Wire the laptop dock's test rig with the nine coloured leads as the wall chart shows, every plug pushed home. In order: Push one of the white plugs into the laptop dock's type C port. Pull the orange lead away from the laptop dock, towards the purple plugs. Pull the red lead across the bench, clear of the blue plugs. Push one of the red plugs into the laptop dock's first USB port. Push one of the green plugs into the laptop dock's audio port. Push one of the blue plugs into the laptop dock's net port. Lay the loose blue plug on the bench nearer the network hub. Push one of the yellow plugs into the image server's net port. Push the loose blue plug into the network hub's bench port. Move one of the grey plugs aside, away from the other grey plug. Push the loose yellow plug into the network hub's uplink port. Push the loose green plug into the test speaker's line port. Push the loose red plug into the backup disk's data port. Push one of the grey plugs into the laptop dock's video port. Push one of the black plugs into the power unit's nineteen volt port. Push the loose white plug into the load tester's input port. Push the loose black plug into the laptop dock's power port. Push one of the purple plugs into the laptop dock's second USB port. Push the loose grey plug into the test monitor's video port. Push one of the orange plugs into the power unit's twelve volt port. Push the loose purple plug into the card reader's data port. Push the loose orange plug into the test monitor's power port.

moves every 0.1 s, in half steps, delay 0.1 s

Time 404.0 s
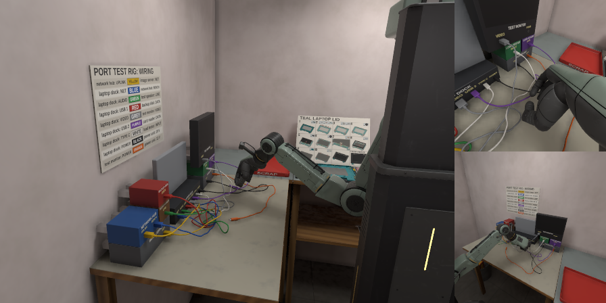C515 R514619534457590489490508599006t522538628i524574630m508552590r487548580e617604472

R521534383501482498500
R520536384501484498500
R516532404499488497500
R510524432
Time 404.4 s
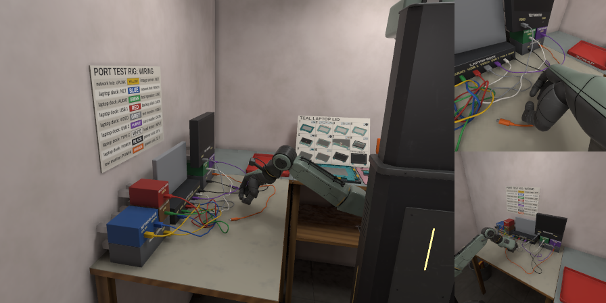C515 R519627508460590486478506597006t522538628i524574630m508552590r487548580e630606464

R504518462498496499500
R499510487
R499504497
hold
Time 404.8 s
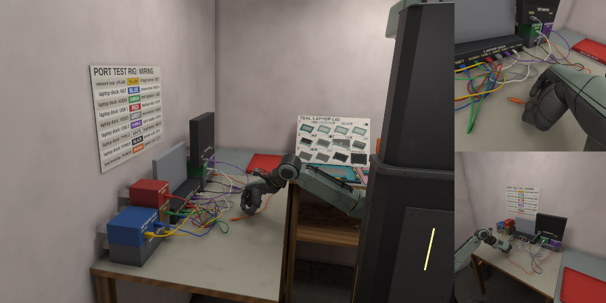C515 R519630501461591484476506597006t522538628i524574630m508552590r487548580e632606463

hold
R496506498
R490514498
R486520496500502500500
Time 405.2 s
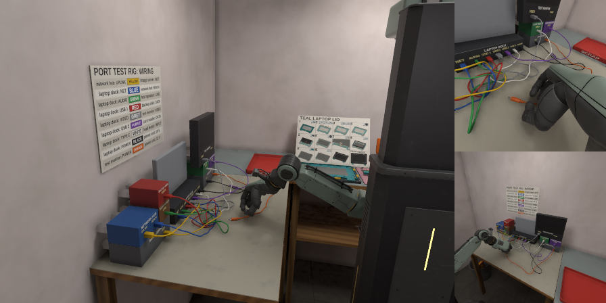C515 R518631501461591484476507597006t522538628i524574630m508552590r487548580e632606464

R486522496
R488522497
R491518496
R493512497499500502500
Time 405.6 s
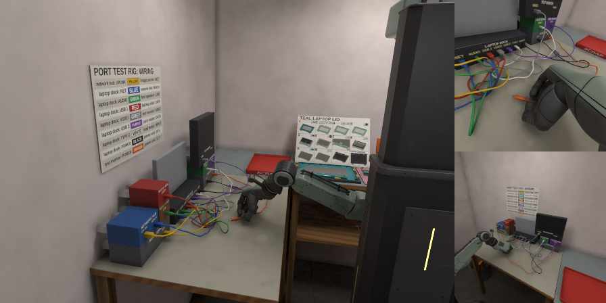C515 R516636500461591484477507597006t522538628i524574630m508552590r487548580e631606464

R495506498
hold
R500500500
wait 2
Rt500503500i500497500
